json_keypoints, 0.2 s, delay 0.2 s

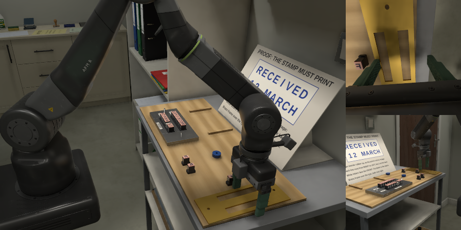R 504 -291 36, 0 0 -100, -6 -100 0, 91. Base. Camera 109 -727 554, 36 81 -46, 91 -41 0
{"arm": {"points": [504.6, -290.3, 156.4, 507.8, -235.1, 36.2, 500.9, -346.3, 36.6]}, "base": [0.0, 0.0, 0.000]}

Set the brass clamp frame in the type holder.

{"arm": {"points": [505.8, -274.1, 149.1, 508.8, -218.8, 29.0, 501.9, -329.9, 29.3]}, "base": [0.1, 0.1, 0.000]}
